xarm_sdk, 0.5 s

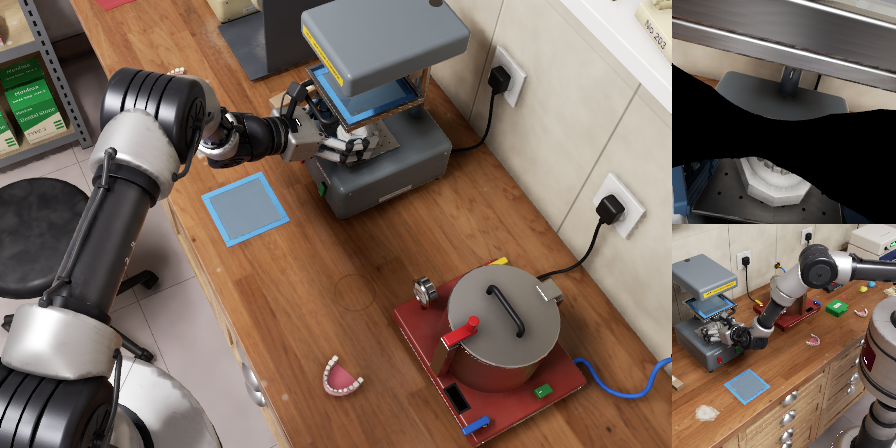R 732 -124 146, 66 -65 -38, -71 -71 0, 91. Camera -80 -309 1166, 51 13 -85, 29 -96 3
arm.set_servo_cartesian([732.1, -123.6, 146.4, 179.8, -68.0, -44.7])
arm.set_gripper_position(647)

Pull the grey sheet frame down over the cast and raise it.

arm.set_servo_cartesian([695.8, -86.1, 163.6, 179.5, -67.9, -44.4])
